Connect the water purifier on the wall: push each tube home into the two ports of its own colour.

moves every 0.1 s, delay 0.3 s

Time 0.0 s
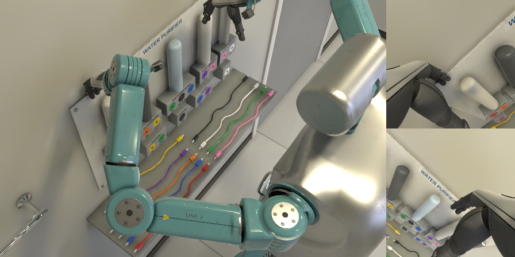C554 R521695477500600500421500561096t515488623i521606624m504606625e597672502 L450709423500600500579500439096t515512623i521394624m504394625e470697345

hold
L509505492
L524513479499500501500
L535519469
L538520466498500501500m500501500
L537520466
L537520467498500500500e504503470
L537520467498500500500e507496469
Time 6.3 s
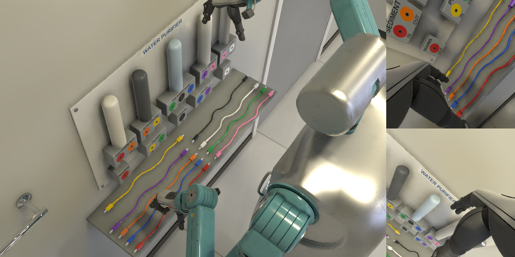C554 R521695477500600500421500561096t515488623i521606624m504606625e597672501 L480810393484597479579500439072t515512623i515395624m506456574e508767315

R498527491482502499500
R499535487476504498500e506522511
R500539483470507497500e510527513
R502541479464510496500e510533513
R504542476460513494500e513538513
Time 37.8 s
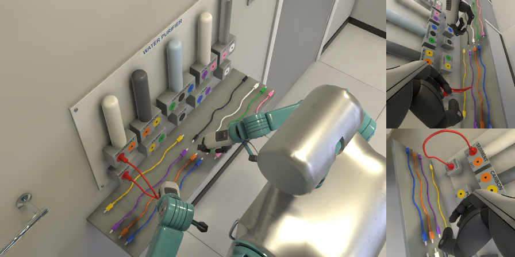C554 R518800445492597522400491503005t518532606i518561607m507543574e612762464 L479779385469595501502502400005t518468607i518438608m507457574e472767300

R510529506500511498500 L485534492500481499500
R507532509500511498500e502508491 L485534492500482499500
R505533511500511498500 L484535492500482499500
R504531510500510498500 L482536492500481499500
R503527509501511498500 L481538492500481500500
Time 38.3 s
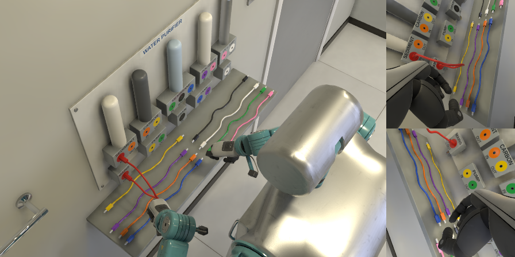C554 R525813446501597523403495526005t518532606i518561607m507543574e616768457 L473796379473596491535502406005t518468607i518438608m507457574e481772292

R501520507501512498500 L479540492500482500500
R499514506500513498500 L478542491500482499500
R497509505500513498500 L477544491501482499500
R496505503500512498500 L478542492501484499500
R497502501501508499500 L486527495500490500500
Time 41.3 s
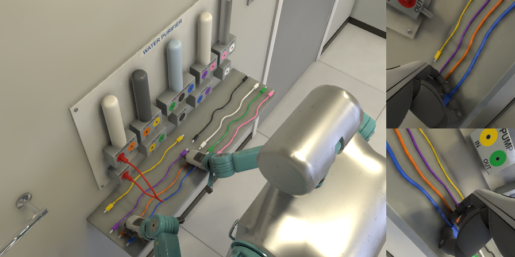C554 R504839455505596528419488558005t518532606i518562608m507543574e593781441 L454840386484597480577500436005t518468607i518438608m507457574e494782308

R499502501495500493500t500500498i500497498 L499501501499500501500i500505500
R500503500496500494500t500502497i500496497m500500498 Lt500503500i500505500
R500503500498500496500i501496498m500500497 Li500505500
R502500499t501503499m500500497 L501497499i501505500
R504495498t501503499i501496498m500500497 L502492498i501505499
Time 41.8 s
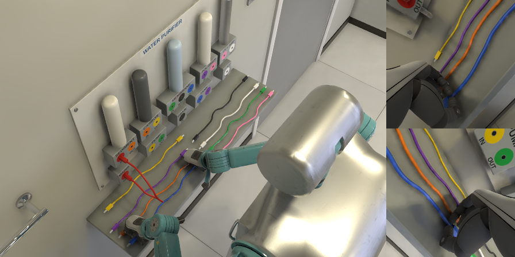C554 R504839456513596523419497558000t518536606i518558607m507543574e590780442 L454840386483596479577500436000t518464607i519445608m507457574e494783309

R505491497t501504499i501495498m500500497 L502489498501500500500i501505499
R503488497499500500500t500503499i500496499 L502487498t500496498i501503498
R502490498m500500498 L502490498t500494498i501503498m500500498
Rt500504499i501495498m500500497 L501495499i500503497m500500497
Rt500505498m500500497 Lt499494498i500504497
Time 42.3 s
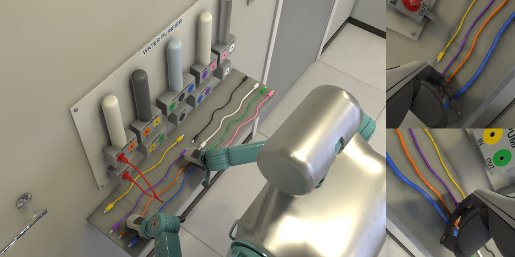C554 R505837455515596522419500558000t518538605i519555607m507543569e589780443 L455836385483596480577500436000t518467607i520450608m507457574e494782308

Rm500500497 Lm500500497
Ri501494497m500501497 Lt500494497i501506497m500500497
R500498499500499500500 L501499500500501499500t500493497i501506496m500500497
R504494492499493499500t500505498 L506494497500506499500t500492496i501507495m500500497
R509489486499486498500m500501499 L511489494500512500500i502507495m500500497
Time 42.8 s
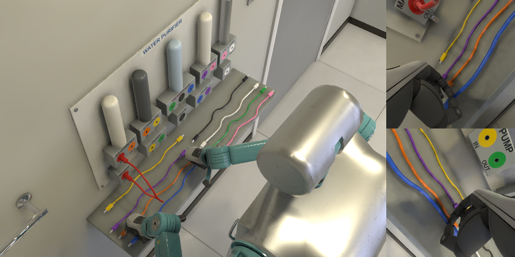C554 R506835455515597521419500558000t518538605i519555607m507544565e590780443 L455834385483596480577500436000t518465607i519449608m507457570e494782307

R510486482499483497500 L515486492500516500500t500491496i502508495m500500497
R509486481498483497500 L515485492500517500500m500500497
R506486482498483497500 L513483494500517500500t500491495
R503486483499483498500e504492513 L511479495500516500500t500490495i502509494m500499498
R500486483500483499500e501492512 L509473496500516500500i502510493
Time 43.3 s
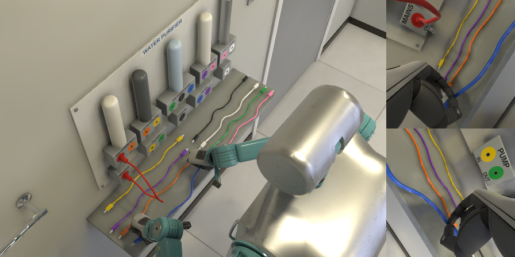C554 R509830449514596523409503542000t518538606i519555608m507545563e595779446 L460830383480596483564500423000t518465607i519449608m507457566e492781300

R498486483500483499500 L507468498500517499500t500489494
R495486483500483500500 L504463500500517499500t501488493i503511492e475480490
R492487483501483500500 L502459501500516500500t501487493i502512492
R490487483501483501500 L502457501500516500500
R489487483501483501500 L502457501500517499500t501486492i503513491
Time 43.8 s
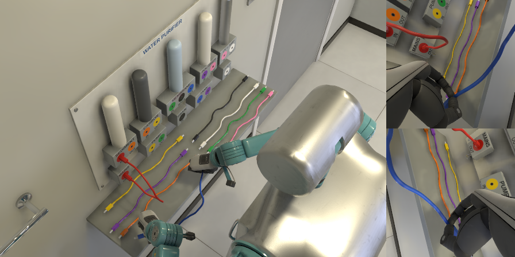C554 R509822440509596526401506511000t518538606i519555608m507545563e597775452 L465816381476597490538500407000t518464607i520449608m507456563e485774291

R489486484501483501500 L502457501500517499500
R489486484501483501500 L501457501500516500500t501485491i503514490
R489487484501483502500 L501458502500516500500
R488487484501483502500 L502457502500517500500
R489487483501482501500 L502457501499517499500
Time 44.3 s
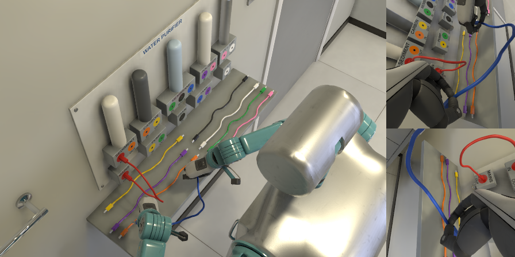C554 R504815431499596529402505480000t518538606i519555608m507545563e592772455 L466793382474597498508500400000t518464607i519449608m507456563e472763289

R489487485501484501500 L502460501499515499500
R493492491500490501500 L501475501500510499500
L501491501
Lm500499499
R500500500
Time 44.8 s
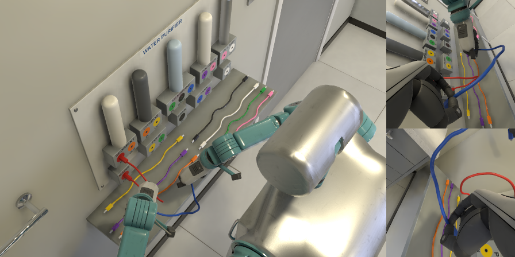C554 R497809423487595530412503452000t518538605i519555608m507545563e586769458 L467772383474596505480500402000t518464607i519449608m507456563e462751291

R500500500
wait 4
L499501500
B500498500
L500500500 B500497500
B500495500
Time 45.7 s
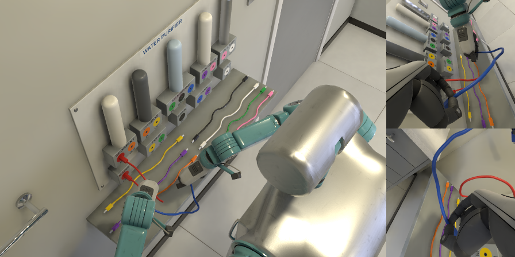C554 R497808422487595529413503451000t518538605i519555608m507545563e585768459 L467771383475597506478500402000t518464607i519449608m507455562e462750292

B500494500
B500493500
B500492500
B500491500
B500491500
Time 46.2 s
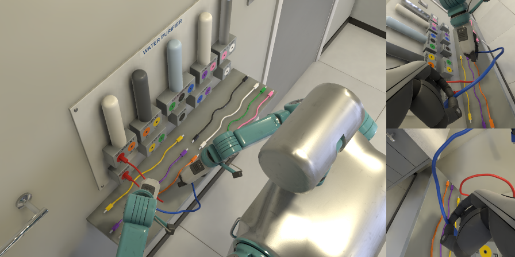C554 R498808424487595529413503451000t518538605i519555608m507545563e586768460 L468771385475597506478500402000t518464607i519449608m507455562e463750293

B500490500
B500490500
B500490500
B500490500
B500491500
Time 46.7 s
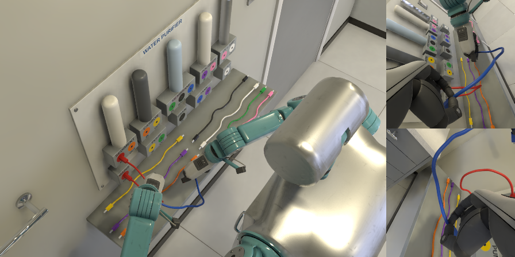C554 R501808428487595529413503451000t518538605i519555608m507545563e589768464 L471771388475597506478500402000t518464607i519449608m507455562e466750297

B500492500
B500492500
B500493500
B500495500
B500496500
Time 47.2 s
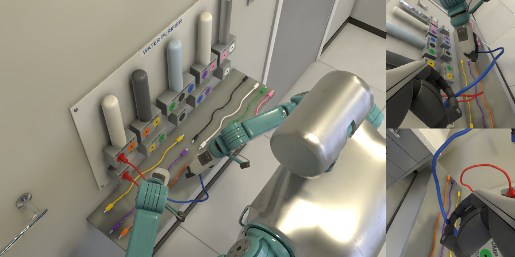C554 R505808432487595529413503451000t518538605i519555608m507545563e592768468 L474771393475597506478500402000t518464607i519449608m507455562e469750301

hold
B500499500
B500499500
B500498500
B500496500
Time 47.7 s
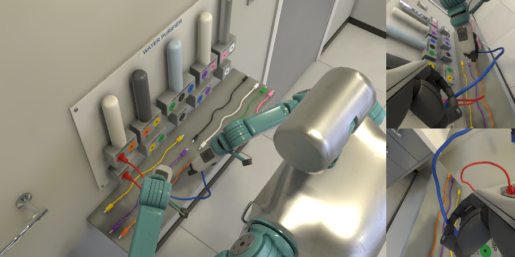C554 R506808434487595529413503451000t518538605i519555608m507545563e594768470 L476771395475597506478500402000t518464607i519449608m507455562e471750303

B500495500
B500494500
B500492500
B500491500
B500491500
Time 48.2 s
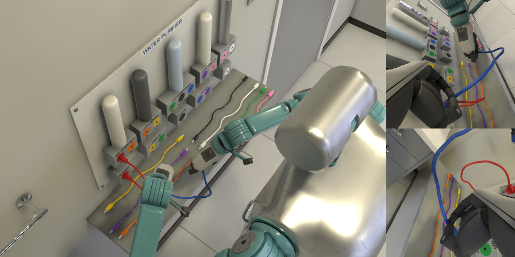C554 R507808435487595529413503451000t518538605i519555608m507545563e595768472 L477771396475597506478500402000t518464607i519449608m507455562e472750305

B500491500
B500490500
B501490500
B501490500
B500490500
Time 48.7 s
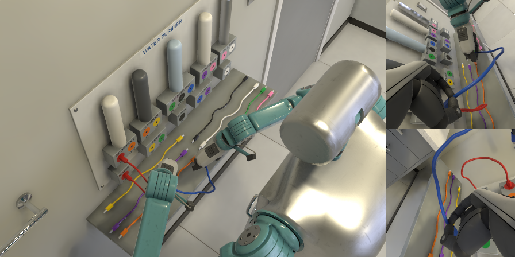C554 R510808439487595529413503451000t518538605i519555608m507545563e598768475 L480771400475597506478500402000t518464607i519449608m507455562e474750308

B500491501
B500492501
B500493500
B500494499
B500495500
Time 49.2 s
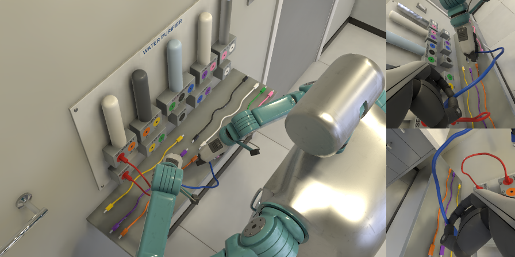C554 R513808443487595529413503451000t518538605i519555608m507545563e601768480 L483771404475597506478500402000t518464607i519449608m507455562e478750313

B500497500
hold
B500499500
B500498500
B500497500
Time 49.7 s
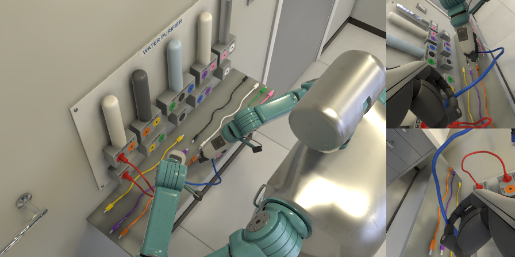C554 R515808446487595529413503451000t518538605i519555608m507545563e603768482 L485771407475597506478500402000t518464607i519449608m507455562e479750315

B500496500
B500494500
B500493500
B500492500
B500491500
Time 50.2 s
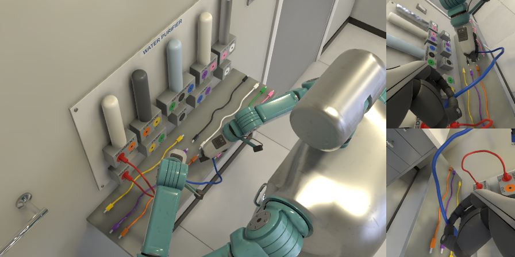C554 R516808447487595529413503451000t518538605i519555608m507545563e603768483 L485771407475597506478500402000t518464607i519449608m507455562e480750316

B500490500
B500490500
B500490500
B500490500
B500490500
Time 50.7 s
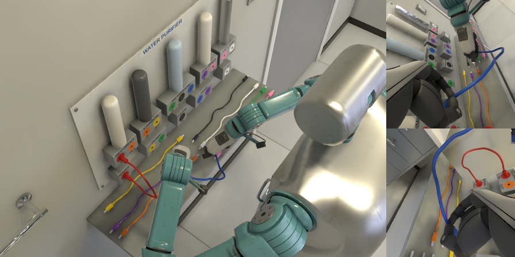C554 R518808450487595529413503451000t518538605i519555608m507545563e606768487 L488771411475597506478500402000t518464607i519449608m507455562e483750320

B500491500
B500492500
B500492500
B500493500
B500495500
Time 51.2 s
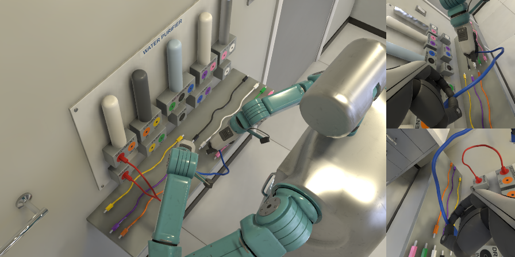C554 R522808455487595529413503451000t518538605i519555608m507545563e610768491 L491771415475597506478500402000t518464607i519449608m507455562e486750324

B500496500
hold
hold
B500499500
B500498500
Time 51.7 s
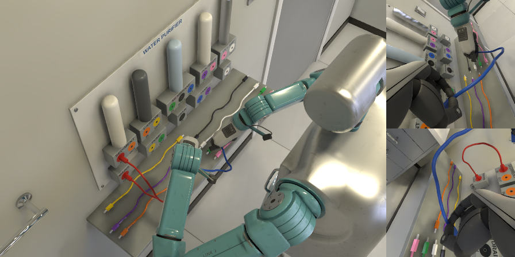C554 R524808458487595529413503451000t518538605i519555608m507545563e612768494 L494771418475597506478500402000t518464607i519449608m507455562e488750327

B500496500
B500495500
B500493501
B500492501
B500492500
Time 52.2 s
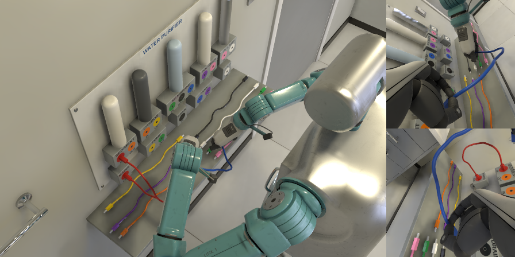C554 R524808458487595529413503451000t518538605i519555608m507545563e612768495 L494771419475597506478500402000t518464607i519449608m507455562e489750328

B500491499
B500490500
B500490500
B500490500
B500490500
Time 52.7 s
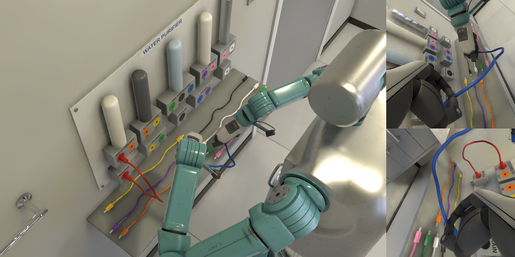C554 R527808462487595529413503451000t518538605i519555608m507545563e615768498 L497771422475597506478500402000t518464607i519449608m507455562e492750331

B500490500
B500491500
B500492500
B500493500
B500494500
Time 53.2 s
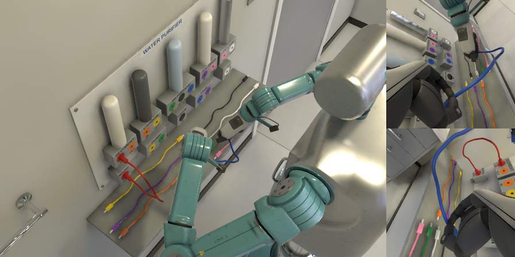C554 R530808466487595529413503451000t518538605i519555608m507545563e618768503 L500771427475597506478500402000t518464607i519449608m507455562e495750335

B500496500
B500497500
hold
hold
B500499500
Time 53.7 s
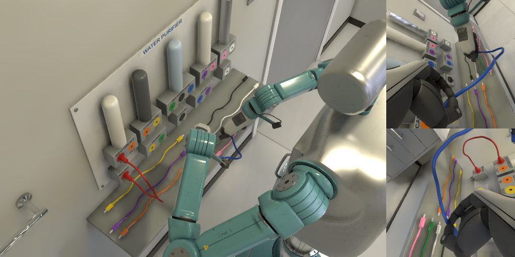C554 R533808469487595529413503451000t518538605i519555608m507545563e620768505 L502771430475597506478500402000t518464607i519449608m507455562e497750338

B500496500
B500494500
B500493500
B500492500
B500491500
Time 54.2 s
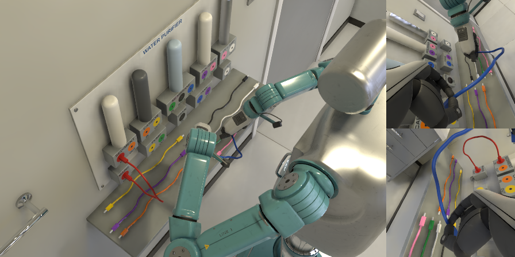C554 R533808470487595529413503451000t518538605i519555608m507545563e621768506 L503771430475597506478500402000t518464607i519449608m507455562e498750339

B500491500
B501491500
B501490500
B500490500
B500491500
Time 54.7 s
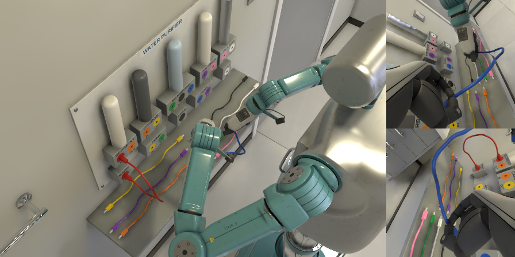C554 R536808474487595529413503451000t518538605i519555608m507545563e624768510 L506771434475597506478500402000t518464607i519449608m507455562e501750343

B500492500
B500493500
B500494501
B500496501
B500497500
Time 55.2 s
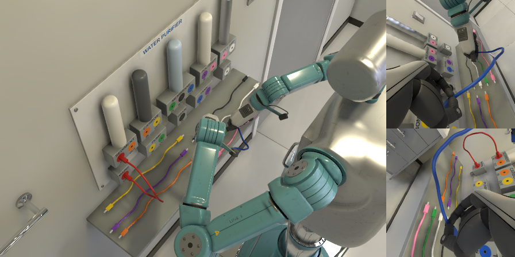C554 R539808478487595529413503451000t518538605i519555608m507545563e627768514 L509771438475597506478500402000t518464607i519449608m507455562e503750347

hold
hold
hold
R490500508498494503500 L490500508500506500500
R480500517497487507500 L480500517500512500500
R474500523496484509500t500506497i501493496 L476500522500514500500
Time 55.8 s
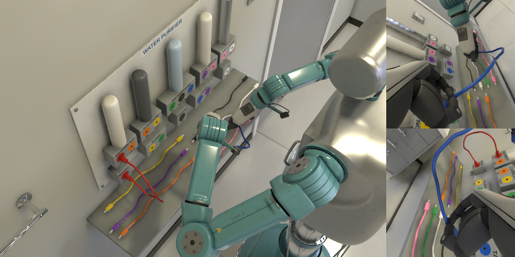C554 R540808479487595529413503451000t518538605i519555608m507545563e628768516 L510771440475597506478500402000t518464607i519449608m507455562e505750348

R474501523495484509500 L476500522500514500500
R475500522495485509500i501494497 L476499520500514500500
R476499521496486508500 L477499519500514500500
R476499520497488507500 L478500518500511500500
R477500519498491506500 L480500517500508500500
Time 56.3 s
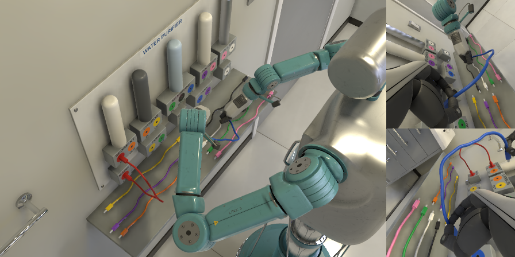C554 R530809487471594519425491434000t518538605i519555608m507545563e627762522 L501771448477597510461500408000t518464607i519449608m507455562e502749356

R479500516499495503500 L482499515500505501500
R482499513499498501500 L485499512
R489499507 L491500506
hold
L500500500
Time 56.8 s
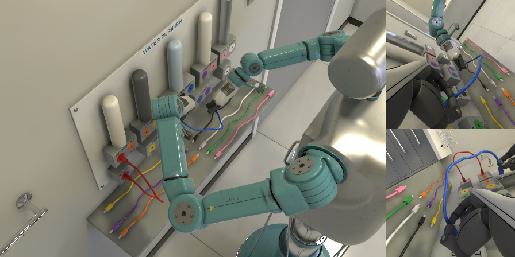C554 R517808497459591508440480423000t518539605i519555608m507545563e619756524 L490771457479597514445500417000t518464607i519449608m507455562e500747367

R501500500
L500500500
hold
R500500501
R501500503
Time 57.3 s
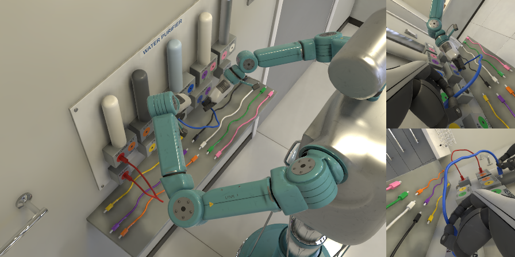C554 R514808499458591507440479423000t518539606i519555608m507545563e616756523 L487771459478597514445500417000t518464607i519449608m507455562e499747370

R501501506
R500502507
R498503506
R497501504
R497500503
R496499505
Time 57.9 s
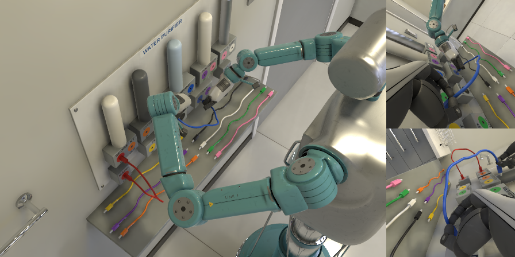C554 R514809501459591507440479423000t518539605i519555608m507545563e616756523 L487771459478597514445500417000t518464607i519449608m507455562e499747369

R494498507t500507497i501492496
Rt501508496i502491495
R496499505t501510495i502490494
Rt501511494i502489493
Rt500512493i500488492
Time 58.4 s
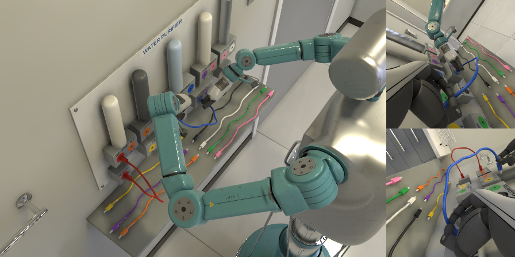C554 R513809502459591507441479422000t518539605i519555608m507545563e615756522 L488771459478597514445500417000t518464607i519449608m507455562e499747369

Rt500513493i500487492
hold
R495499507501501501500
R493498509501502501500
R492498512501503501500
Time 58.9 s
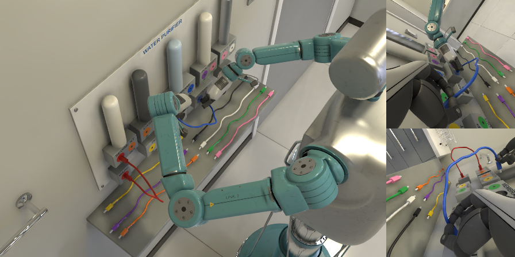C554 R513809502459591507441479422000t518539605i519554607m507545563e615756522 L488771459478597514445500417000t518464607i519449608m507455562e499747369

R490498514501504501500
R489498516501504501500
R489498516501504501500
hold
hold
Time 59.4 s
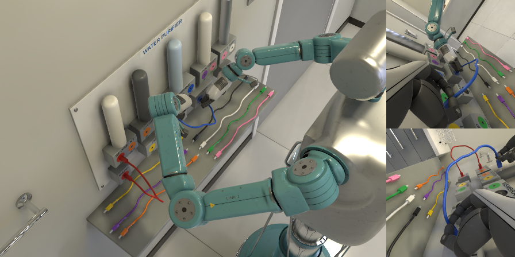C554 R512809503459591509439479423000t518539605i519554607m507545563e614756522 L488770458478597514445500417000t518464607i519449608m507455562e499747369

hold
R494499511
R497499507
R500500502
R503500498
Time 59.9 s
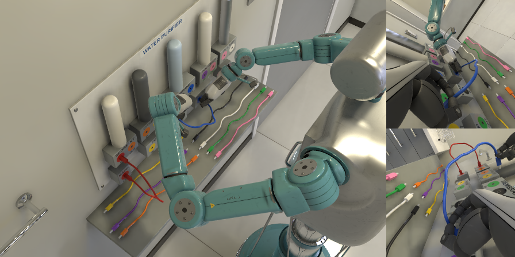C554 R512808503459591509438480424000t518539605i519554607m507545563e614756522 L488770458478596514445500417000t518464607i519449608m507455562e499747369

R504500498
Rt502513492
Ri503486491
hold
hold
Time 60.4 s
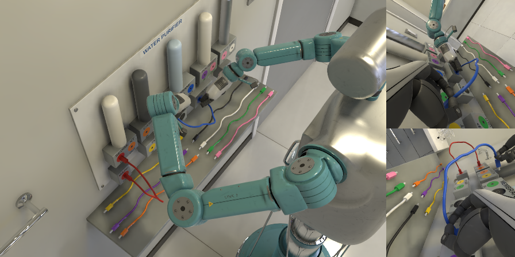C554 R512808503458590511437479425000t518539606i519555608m507545563e616756523 L487771459478597514445500417000t518464607i519449608m507455562e499747370

R502501498t502512493i503488492
R501501498t501504497i501495496m500499505
R501501499t500495500i500505499m500500506
R501500499t500492501i499508499m500499510
R505495497t500491501i499508500e505495506
R510487495t500494501m500499504
R512477495499500500500t500498500i500502500m499500502
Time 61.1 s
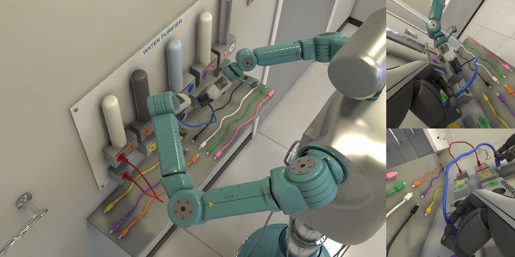C554 R512808503458590511436480426000t518538605i519557608m507544568e616756523 L487771459478597514445500417000t518464607i519449608m507455562e499747369

R512469495498500499500
R512459496498500498500i500499500
R512451496498501498500 L500500500
R512449497498501497500 L502500503
R513452500498500497500 L507501508
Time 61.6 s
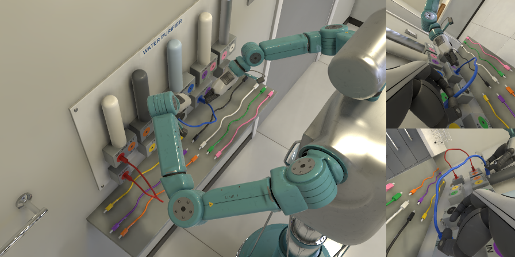C554 R518798501459591510436479426007t518531606i518563607m506544574e620752527 L487771459478597514445500417000t518464607i519449608m507455562e499747370

R515461511498500498500 L519502520501502501500
R519473523497500498500 L530503533502503502500
R523484536497501497500 L536503540502503503500
R525491544498501497500e525487508 L537503541502503503500
R525495547498500497500e524488506 L535503539502503502500
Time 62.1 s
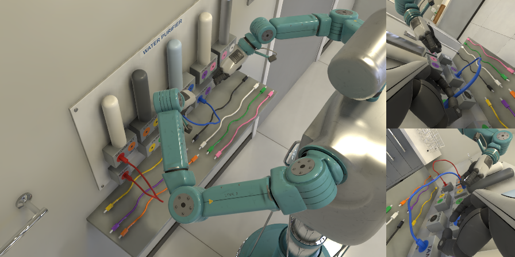C554 R525774503463593507434479427007t518531606i518563608m506544574e625741534 L492772465478596515443500418000t518464607i519449608m507455562e500748373

R523495544498500498500 L531505536502502502500
R515497528 L519510529
R506500511499500499500 L506515521501501501500t500488494i502511493
L497519514t500492496i502507495
R499500499 L493520511
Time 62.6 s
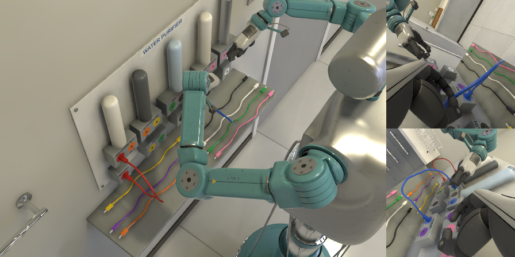C554 R538769525467594504433479429007t518531606i518563608m506544574e637735538 L510774485474595519440500420000t518464607i519449608m507455562e504750390

L495513507
hold
hold
hold
hold
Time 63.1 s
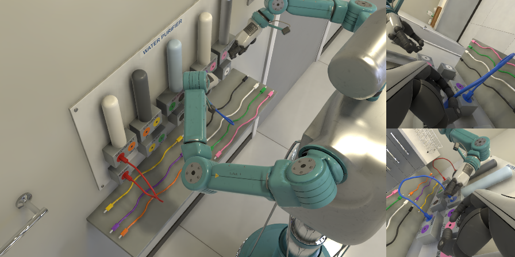C554 R538770526467594503433479429007t518531606i518563608m506544574e638735538 L509782492474594520439500421000t518464607i519449608m507455562e508752396

hold
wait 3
L498498499
L495497498
L493498498
L493501498
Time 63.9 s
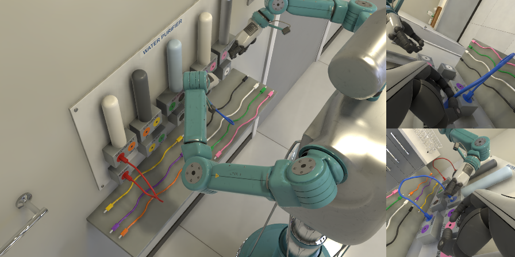C554 R538770526467594503433479429007t518531606i518563608m506544574e638735538 L509782491474594520439500420000t518464607i519449608m507455562e508752396

L494501499
L496500502
L496499506
L495498508i502508495
Lt500490495i502510494
